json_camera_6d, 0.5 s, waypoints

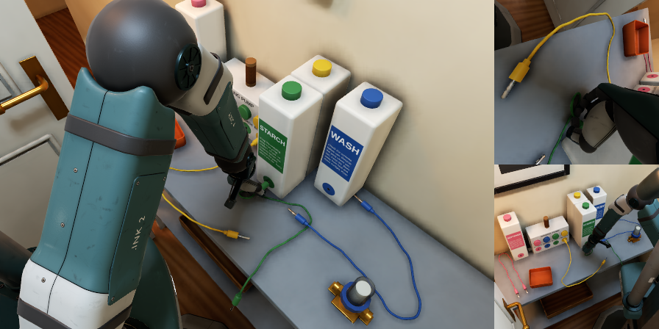R 31 76 852, 64 50 58, -58 -18 79, 0, tips 18 37 106, 20 52 107, 6 44 67. Base. Camera 760, -1 -60 -80
{"arm": {"position": [0.031, 0.076, 0.852], "rotation": [-0.503, 0.846, -0.180, -0.584, -0.179, 0.792], "gripper": 0.000, "thumb": [0.018, 0.037, 0.106], "index": [0.020, 0.052, 0.107], "middle": [0.006, 0.044, 0.067]}, "base": [0.000, 0.000, 0.000]}

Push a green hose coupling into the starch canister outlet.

{"arm": {"position": [0.038, 0.068, 0.857], "rotation": [-0.503, 0.846, -0.176, -0.585, -0.184, 0.790], "gripper": 0.000, "thumb": [0.018, 0.042, 0.104], "index": [0.020, 0.048, 0.106], "middle": [0.006, 0.044, 0.070]}, "base": [0.000, 0.000, -0.001]}
